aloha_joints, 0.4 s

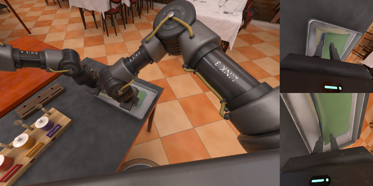R joints 102 -14 -123 101 -71 -7 146, 475 -18 40, 31 -21 -93, 78 -50 38, 22. L joints 98 25 -122 101 -44 -12 -140, 585 145 40, 31 -22 -93, 78 -50 38, 22. Torso joints 659. Base. Head -7 53. Camera 124 -9 586, 60 -7 -80, -12 -99 0
[1.712, 0.439, -2.121, 1.760, -0.765, -0.205, -2.451, 0.20, 1.783, -0.247, -2.144, 1.756, -1.246, -0.117, 2.550, 0.20, 0.659, 0.000, 0.000, 0.000, -0.121, 0.919]

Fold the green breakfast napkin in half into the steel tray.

[1.759, 0.465, -2.107, 1.817, -0.800, -0.194, -2.419, 0.24, 1.837, -0.254, -2.112, 1.800, -1.257, -0.076, 2.587, 0.24, 0.658, 0.000, 0.000, 0.000, -0.122, 0.919]
